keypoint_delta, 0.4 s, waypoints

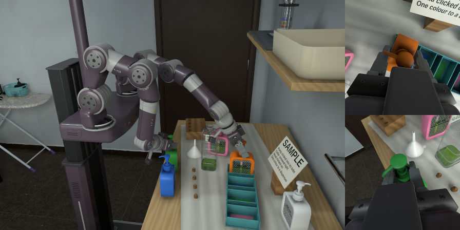R -23 611 1071, 46 50 73, 85 1 -53, 31. L 287 598 977, 51 86 2, 3 1 -100, 56. Base. Camera 742, -1 40 92, 100 3 0

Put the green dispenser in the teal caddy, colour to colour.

R500425497515507489497505497 L471448500497500499498501499
